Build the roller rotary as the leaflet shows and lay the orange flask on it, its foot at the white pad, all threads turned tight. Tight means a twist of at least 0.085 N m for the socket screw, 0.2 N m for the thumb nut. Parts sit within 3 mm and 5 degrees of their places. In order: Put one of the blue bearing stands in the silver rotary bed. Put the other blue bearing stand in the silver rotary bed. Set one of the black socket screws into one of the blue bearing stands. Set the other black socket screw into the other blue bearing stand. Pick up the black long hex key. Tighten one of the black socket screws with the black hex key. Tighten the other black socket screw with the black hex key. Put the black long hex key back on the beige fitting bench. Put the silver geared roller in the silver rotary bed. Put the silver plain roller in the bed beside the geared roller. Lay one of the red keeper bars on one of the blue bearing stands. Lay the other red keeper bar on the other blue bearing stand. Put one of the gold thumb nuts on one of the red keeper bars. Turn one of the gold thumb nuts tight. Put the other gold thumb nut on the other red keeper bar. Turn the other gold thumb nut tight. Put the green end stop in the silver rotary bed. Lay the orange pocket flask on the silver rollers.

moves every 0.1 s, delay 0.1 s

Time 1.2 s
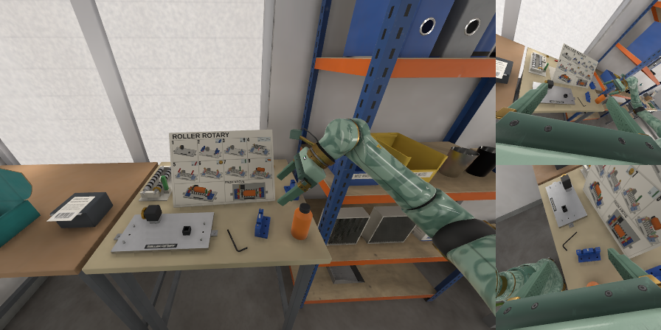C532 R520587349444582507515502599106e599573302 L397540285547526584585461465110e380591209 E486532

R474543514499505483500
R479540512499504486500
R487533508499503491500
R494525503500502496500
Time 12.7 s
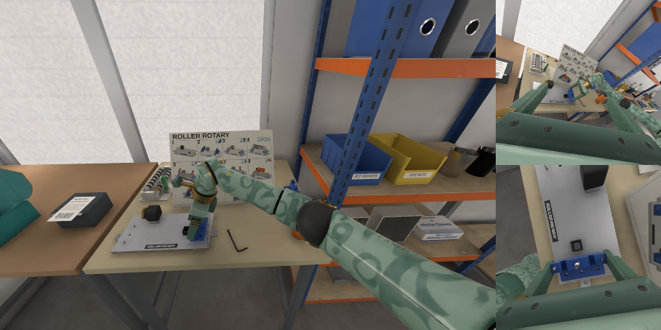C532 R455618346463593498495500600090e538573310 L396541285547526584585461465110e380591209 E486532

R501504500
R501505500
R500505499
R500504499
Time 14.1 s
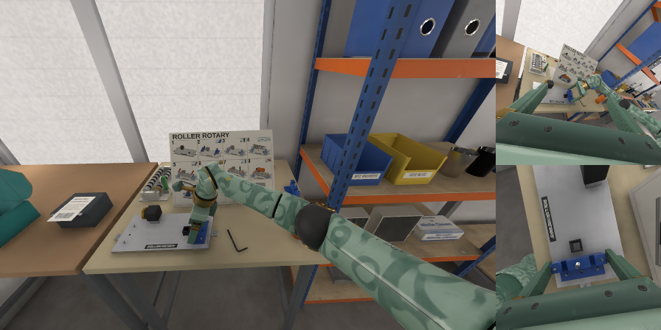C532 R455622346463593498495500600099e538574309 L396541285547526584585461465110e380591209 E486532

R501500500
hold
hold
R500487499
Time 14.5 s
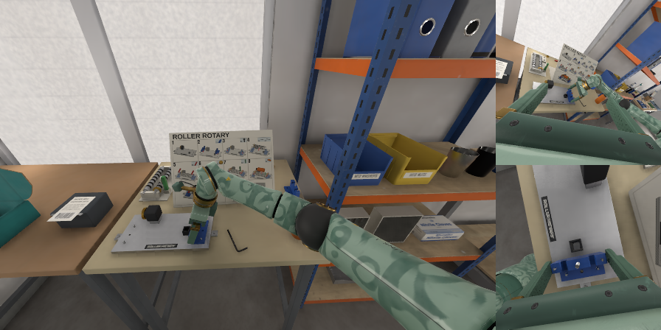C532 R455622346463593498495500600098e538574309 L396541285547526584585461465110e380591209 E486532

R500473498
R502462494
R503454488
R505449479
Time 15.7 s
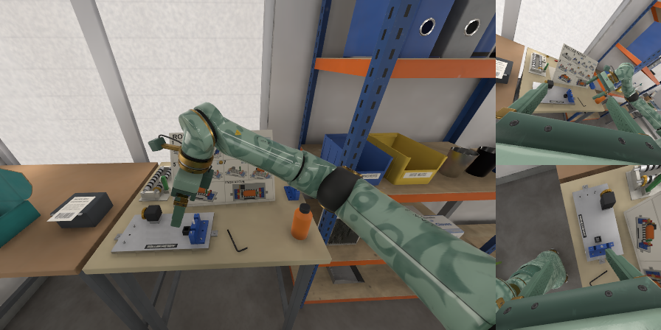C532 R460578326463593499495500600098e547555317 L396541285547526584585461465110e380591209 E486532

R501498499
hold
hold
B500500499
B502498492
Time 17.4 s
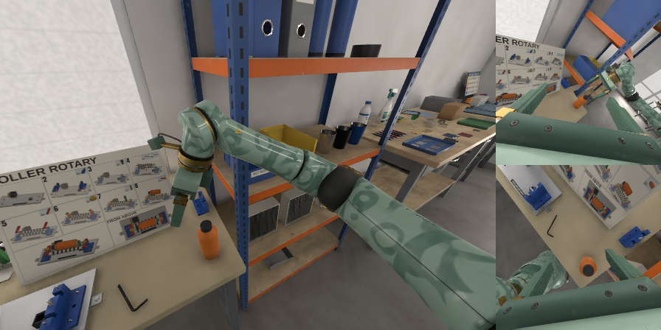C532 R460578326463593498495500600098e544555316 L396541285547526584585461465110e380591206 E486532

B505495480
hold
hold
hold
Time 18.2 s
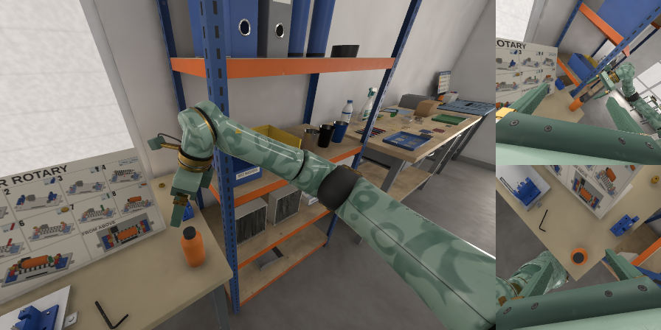C532 R461578326463593498495500600098e547555317 L396541285547526584585461465110e380591209 E486532

E514502
E541506
E575512
E605516
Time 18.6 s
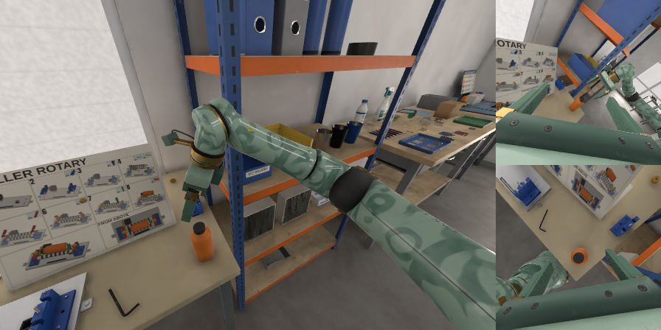C532 R470578330463593502505500600098e555555312 L402540294555526579581461457110e379591221 E491532

E622519
E624519
E609517
E578512
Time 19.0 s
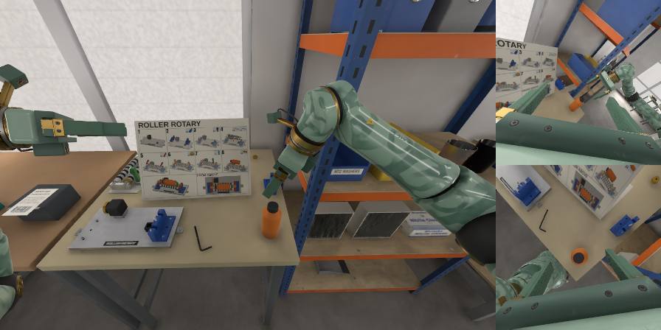C537 R525576332468593520553500585098e590553275 L448538335587526542550461423110e392589282 E520537

hold
hold
hold
hold
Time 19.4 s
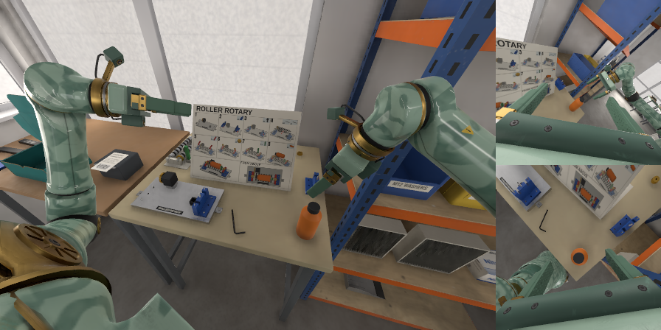C539 R545575326473593526569500572098e598552257 L471538344593526524533461414110e405589303 E532539

hold
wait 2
R509500493 L510506503499498502460
R521499486 L521513507498495505460
R534499479 L534520510497492508460
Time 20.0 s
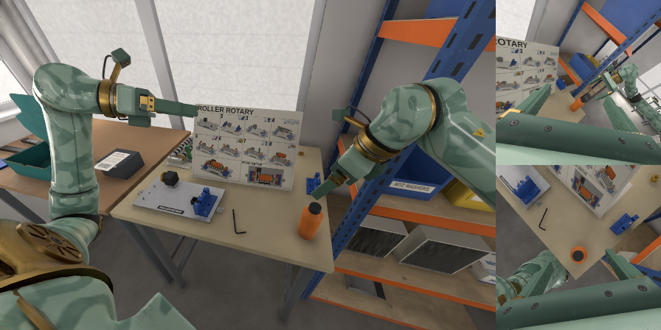C539 R550575323473593526569500572098e602553253 L476541345592530526537461416070e406588304 E532539

R542500474 L542525513496490510464
R546500471 L546528515496490511500e508489518
R546500470 L547529516496489511500e514487523
R543500471 L547530516496488511500e520485526
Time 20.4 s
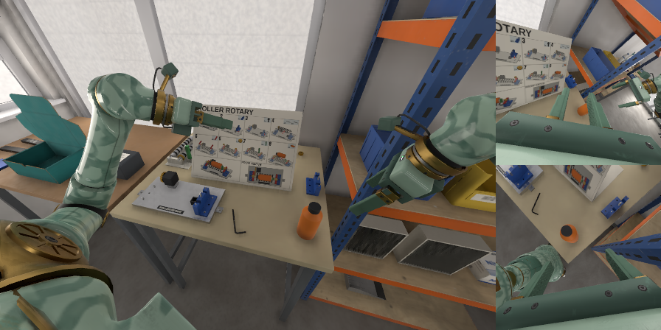C539 R567575313473593527569499572098e612553243 L493551351583544535552463423034e407585309 E532539

R538499475 L547530515496488511500e528486528
R528500481 L547529514496489511500e535486529
R519500487 L547529515495489511500e536479530
R512500493 L547529515495488511500e538473529
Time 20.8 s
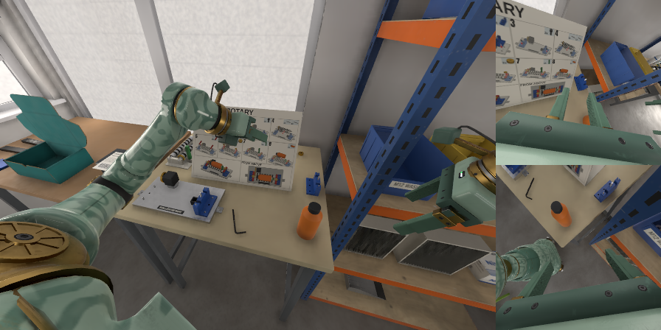C539 R581575303473593527569499572098e621554229 L514564357567559545570469436034e419579321 E532539

R506499496 L547529514496488511500e541468527
L547529513496489511500e544464524
L546528514496489511500e550464519
R500500500 L546528514496489511500e557469512
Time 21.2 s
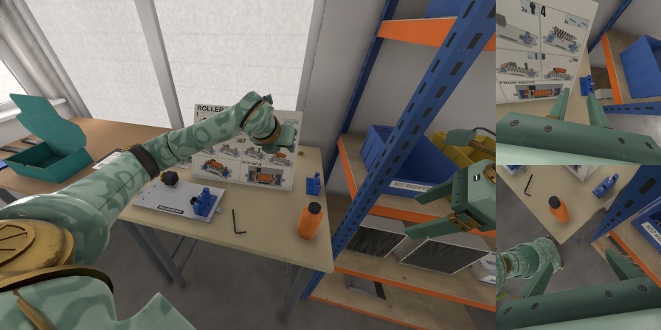C539 R583575301474593526569499572098e622553226 L537579365545574551586480453034e443561335 E532539

L547528512495489511500e563473504
L547528511495489511500e568473497
R500499499 L546528511496489511500e571474488
L540529510496491509500e567480481
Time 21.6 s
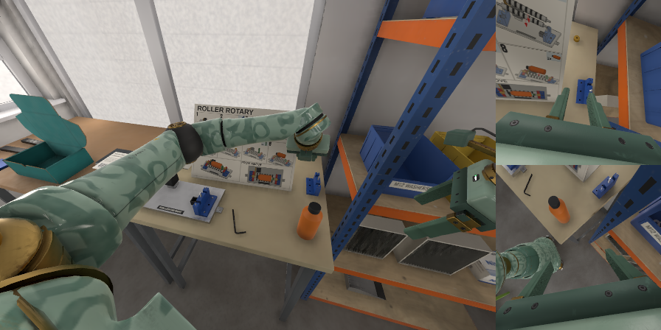C539 R584575302474593526569499572098e622553226 L555590370525582551594492467034e465553335 E532539

L532528508497493507500e559489476
L519524504499495504500e539498481
L508518501
L502512500
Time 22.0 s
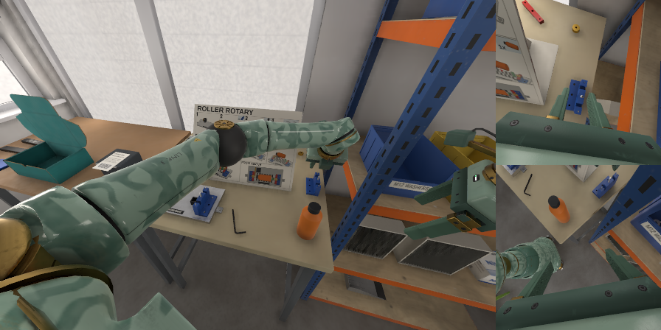C539 R584575302474593526569500572098e622553226 L566603373512585550597500477034e490548326 E532539

L500507500500500500500
L500503499
hold
hold
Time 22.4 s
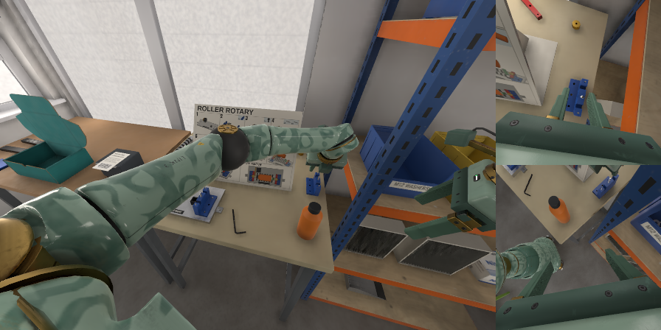C539 R584575302474593526569499572098e622553226 L567605373512586550597500477034e491550325 E532539

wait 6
L500499499
hold
hold
hold
L504509501500501500500
L509520501500502500500e514507490
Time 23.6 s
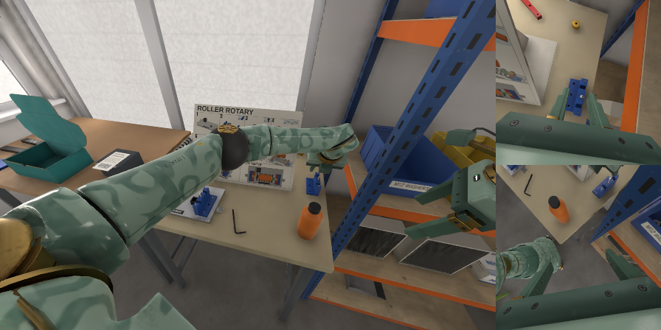C539 R584575301474593526569499572098e622553226 L567605373512586550597500477034e491550325 E532539

L509525501501502500500
L505524501
L501523500
L500519500500500500500
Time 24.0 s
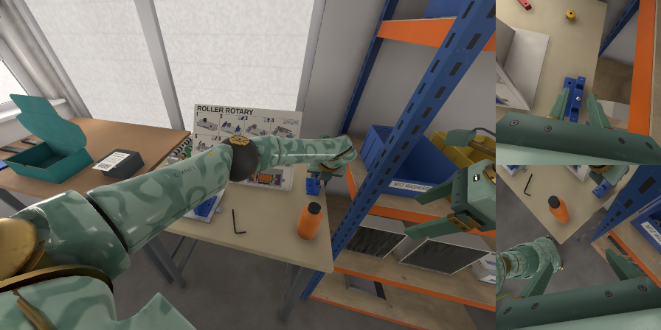C539 R584575302474593526569499572098e622553226 L570615374513585551597500474034e496554321 E532539

L500511499
hold
hold
hold
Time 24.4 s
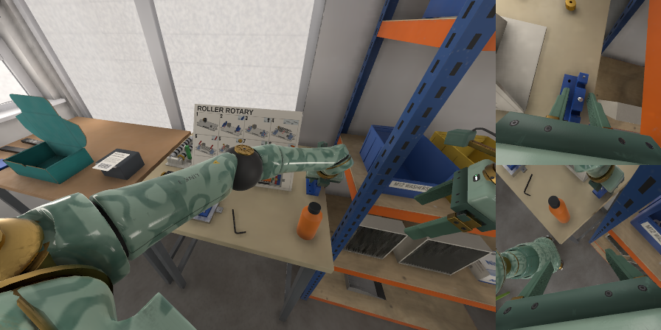C539 R584575302474593526569499572098e622553226 L570620374513585550597500474034e497558319 E532539

L500499500500500500466
hold
hold
hold
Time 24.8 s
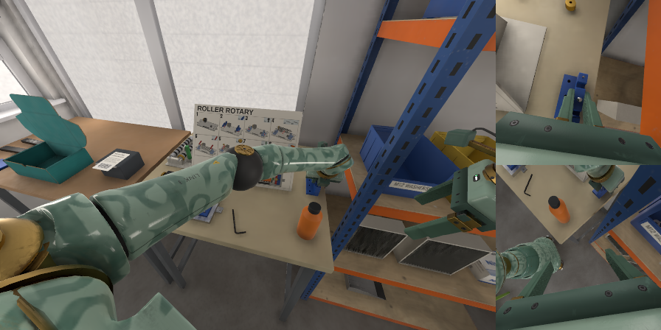C539 R584575302474593526569499572098e622553226 L570620374513585550597500474016e498558319 E532539

hold
hold
L499486499
L499471500
L499455500
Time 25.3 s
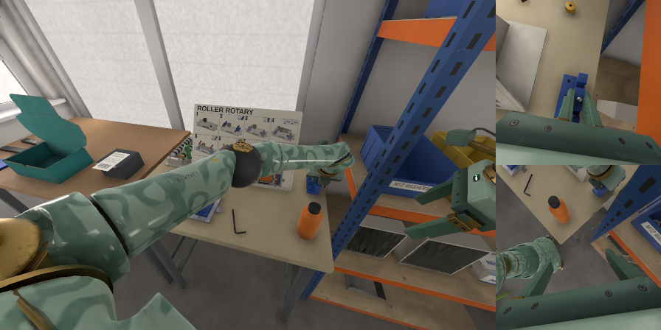C539 R584575301473593526569500572098e622553225 L570616374513585551597500474016e497556319 E532539

L498445499
L496439499
L495436499
L495434499
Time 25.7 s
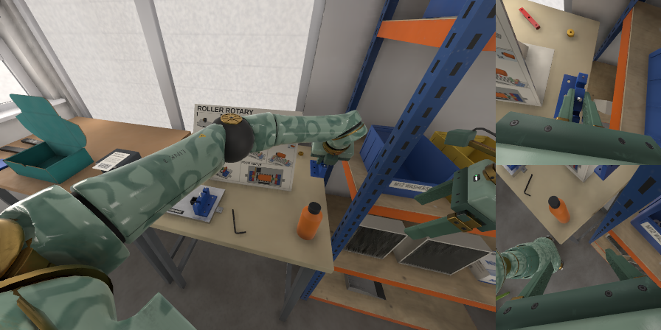C539 R584575302473593526569500572098e622553226 L569593374513585551597501474016e493543324 E532539

L494435499500501500500
L488436498
L478440497
L464450497
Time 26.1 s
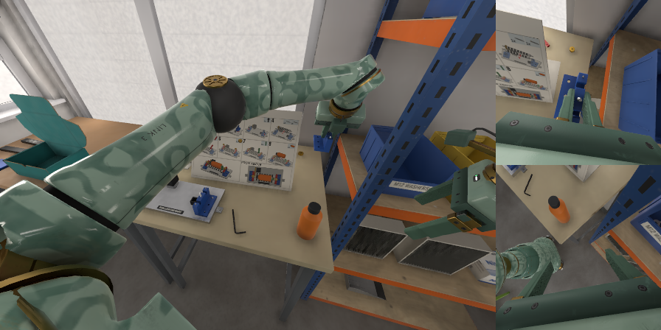C539 R584575302473593526569500572098e622553226 L564566374513585551597501474016e489528325 E532539

L451462497
L442477496
L437489495
L436496495
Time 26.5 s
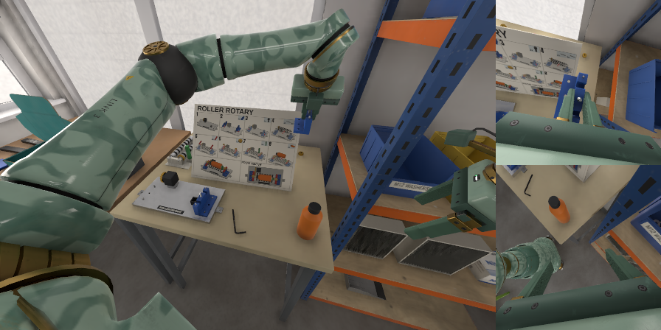C539 R584575302473593526569500572098e622553226 L543553372513585551597500474016e468517331 E532539

L436498495
L436498495500499501500
L435498495
L435498495
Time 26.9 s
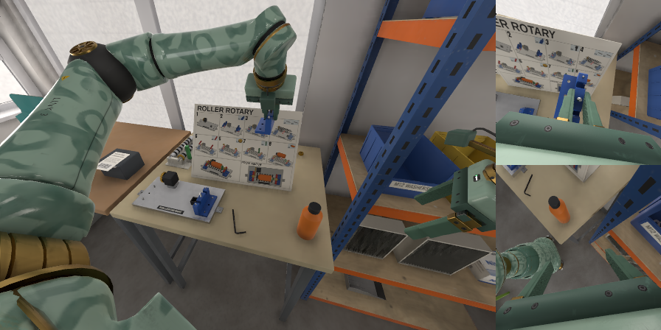C539 R584575301473593526569500572098e622553225 L515553370513585551597501474016e440517333 E532539

L435499495
L436499495
L436499495
L436499495500499500500
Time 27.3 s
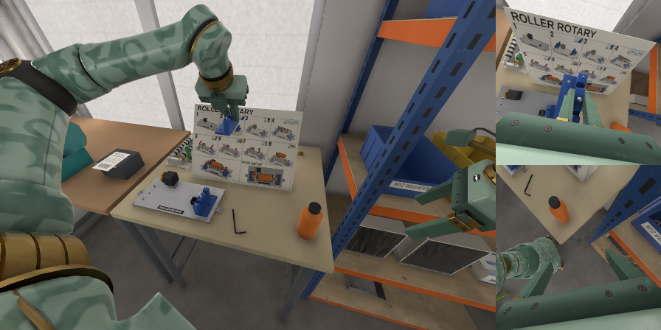C539 R584575301473593526569500572098e622553226 L484553368513585550597501474016e409524323 E532539

L436500495
L436503495
L437508495
L439517495500499501500
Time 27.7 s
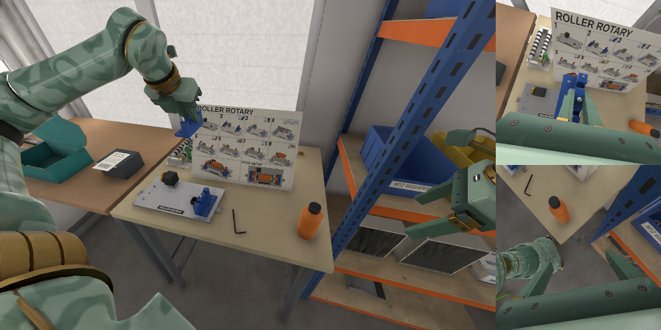C539 R584575302473593526569500572098e622553226 L457555367513586550597500475016e390536309 E532539

L442526495
L448536496
L454542496e482532460
L458546496e487532461
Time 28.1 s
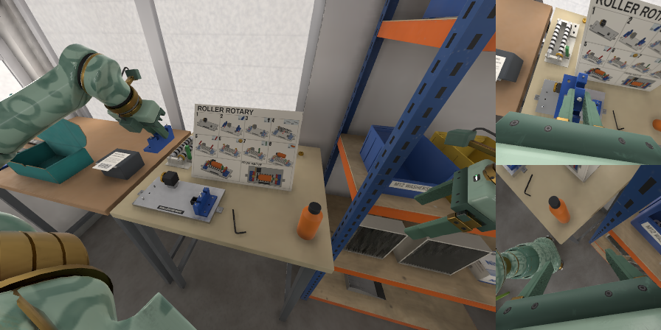C539 R584575301474593526569499572098e623553226 L434570365512586550597500475016e379550291 E532539

L461549496e490527461
L462549496501499501500e493524462
L463549496e497522467
L471548497e500520474
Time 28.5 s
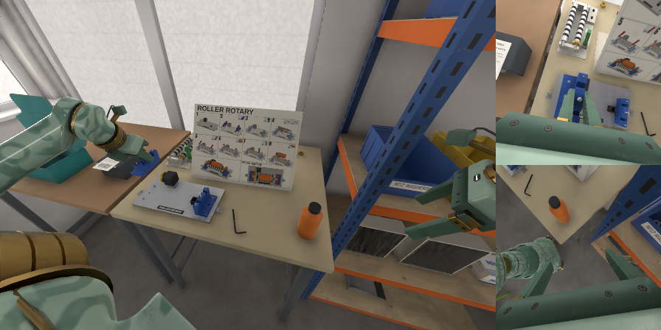C539 R584575301474593526569499572098e623553226 L420589364512585551597501475016e376559278 E532539

L480546497e501516480
L491537497e502512488
L499525497e502507495
L502515498e501504498
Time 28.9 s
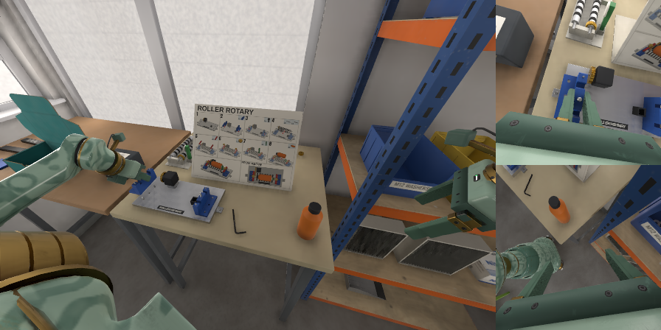C539 R584575301474593526569499572098e623553226 L413608363512586550597501475016e376567269 E532539

L501508499e501503500
hold
L500499499
hold
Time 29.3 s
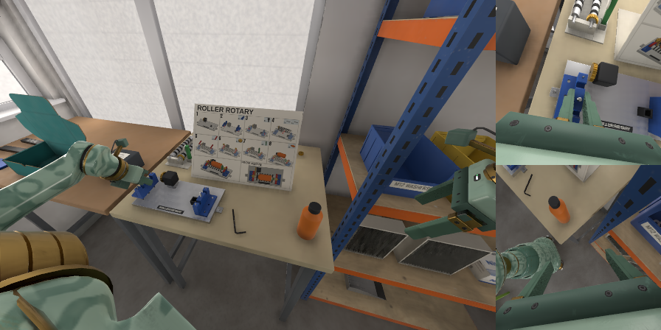C539 R584575301474593526569499572098e622553226 L413611363512586551597501476016e376568269 E532539

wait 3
L501499500
L502500500
L503502501499501499500
L504503501
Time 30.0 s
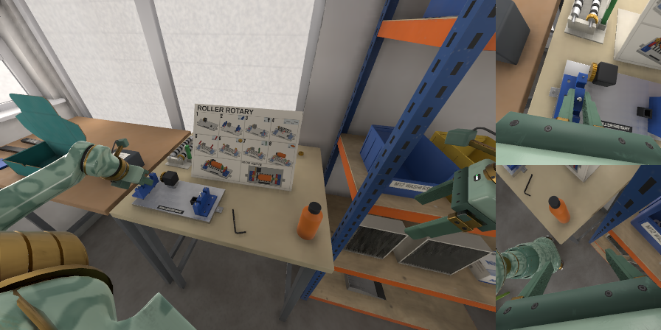C539 R584575301474593526569499572098e622553226 L414611363512586551597501476016e376568269 E532539

L504503501499501499500
L503503500
L501504500
L500504499
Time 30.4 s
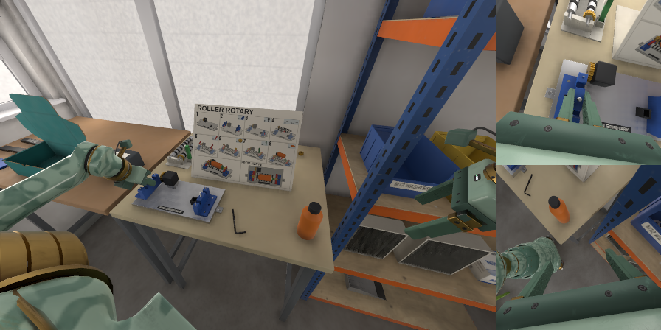C539 R584575301474593526569499572098e622553226 L415613364514586549597499474016e377568271 E532539

L500505499
L500505499
L500504499
L500505500
